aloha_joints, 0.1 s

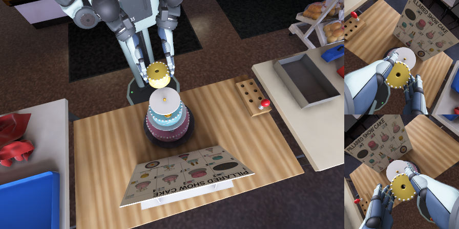R joints 171 17 27 119 14 -26 109, 481 -73 381, 41 79 -46, 20 -57 -80, 25, tips 47 87 62, 23 121 81, 4 129 85, -15 122 82. L joints 132 13 78 90 54 -29 74, 484 -100 387, -3 -88 -47, -45 -41 79, 24, tips 47 -87 62, 23 -120 81, 4 -128 86, -15 -123 80. Torso joints 687. Base. Camera 848 -212 799, -37 16 -91, 51 86 -5
[2.304, 0.225, 1.358, 1.568, 0.936, -0.501, 1.295, 0.30, 0.047, -0.087, 0.062, 0.023, -0.120, 0.081, 0.004, -0.128, 0.086, -0.015, -0.123, 0.080, 2.977, 0.300, 0.465, 2.083, 0.248, -0.454, 1.910, 0.31, 0.047, 0.087, 0.062, 0.023, 0.121, 0.081, 0.004, 0.129, 0.085, -0.015, 0.122, 0.082, 0.687, 0.000, 0.000, 0.000]

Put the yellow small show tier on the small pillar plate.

[2.289, 0.231, 1.379, 1.584, 0.912, -0.488, 1.316, 0.27, 0.047, -0.087, 0.062, 0.023, -0.120, 0.081, 0.003, -0.123, 0.092, -0.014, -0.107, 0.095, 2.977, 0.318, 0.472, 2.095, 0.227, -0.427, 1.914, 0.13, 0.046, 0.087, 0.062, 0.023, 0.121, 0.081, 0.002, 0.117, 0.096, -0.012, 0.113, 0.091, 0.687, 0.000, 0.000, 0.000]
